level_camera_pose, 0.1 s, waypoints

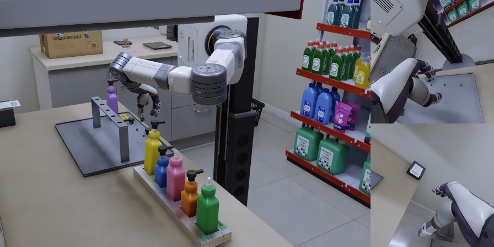R -499 316 1735, 0 100 0, -90 0 -43, 96, tips 15 -12 123, 21 106 124, 4 106 125, -13 107 122, -28 104 102. L -124 505 1259, -1 100 0, -56 -1 -83, 48, tips 15 -15 124, 24 -78 125, 6 -78 125, -10 -41 65, -21 -39 59. Base. Camera 640, 1 39 92, 100 -1 0
R375579684500600500410500457096t500500500i500500500m500500500r500500500l500500500 L469626565499600500444499417048t500500500i500500500m500500500r500500500l500500500 B500500500

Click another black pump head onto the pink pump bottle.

L468629572499600500435499424048m501499500l500500499
